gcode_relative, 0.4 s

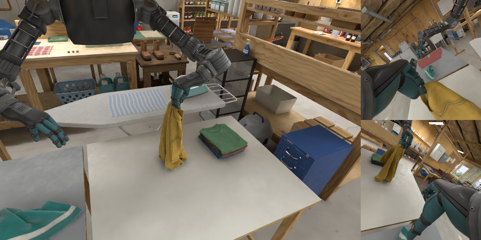R 634 -240 294, 12 19 -98, 57 79 22, 96, tips 15 -12 123, 21 106 124, 4 106 125, -13 107 122. L 626 193 347, 5 -32 -95, -13 94 -33, 0, tips 17 -37 124, 21 -52 126, 4 -45 125, -12 -47 122. Base. Camera 1248 -65 740, -75 34 -57, 38 92 5

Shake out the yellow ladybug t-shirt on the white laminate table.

T1 G91 G1 X2.0 Y-7.9 Z-5.6 A-1.1 B0.4 C-1.8 S96.0
T2 G91 G1 X-9.7 Y-61.7 Z-67.7 A1.0 B0.1 C-1.7 S0.0
